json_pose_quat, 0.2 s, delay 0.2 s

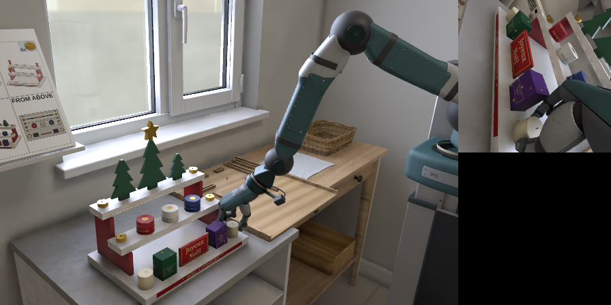R 397 -442 852, -11 -13 -98, 77 -64 0, 18, tips 16 24 125, 15 69 125, 7 45 62. Base. Camera 1121 218 1439, -68 -64 -35, -69 72 3
{"arm": {"position": [0.397, -0.442, 0.852], "rotation": [0.037, 0.902, 0.422, -0.080], "gripper": 0.018, "thumb": [0.016, 0.024, 0.125], "index": [0.015, 0.069, 0.125], "middle": [0.007, 0.045, 0.062]}, "base": [0.000, 0.000, 0.000]}

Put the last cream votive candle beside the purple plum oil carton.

{"arm": {"position": [0.397, -0.442, 0.851], "rotation": [0.036, 0.902, 0.422, -0.082], "gripper": 0.026, "thumb": [0.016, 0.017, 0.125], "index": [0.015, 0.076, 0.126], "middle": [0.007, 0.044, 0.064]}}
